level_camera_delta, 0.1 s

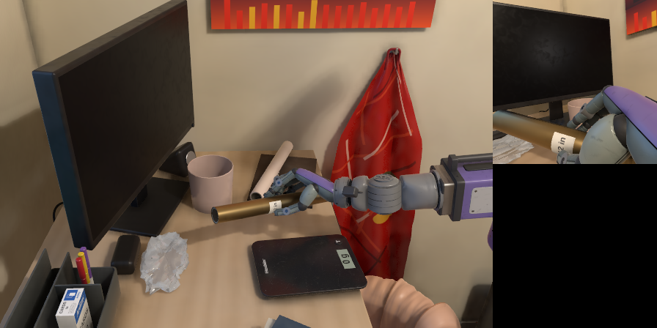R 62 581 829, -82 56 -15, -44 -44 78, 29, tips 15 23 122, 21 67 123, 4 67 123, -13 62 119, -27 63 108. Camera 699, 0 51 86, 100 0 0

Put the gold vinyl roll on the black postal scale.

R496495490503481503486t501519495i499489497m500495499r501497500l500500500
